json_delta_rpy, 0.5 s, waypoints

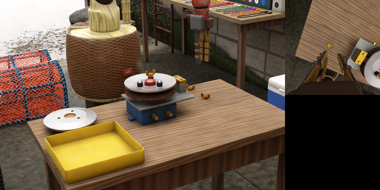R 678 18 188, 1 0 -100, 21 -98 0, 35. Base. Camera 1846 -1271 727, -71 59 -37, 65 76 -4

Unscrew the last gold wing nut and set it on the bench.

{"arm": {"position": {"x": -37.5, "y": -129.5, "z": 31.7}, "rotation": {"roll": 0.3, "pitch": 0.9, "yaw": -57.8}}, "base": {"forward": 0.0, "left": 0.1, "turn_left": 0.0}}
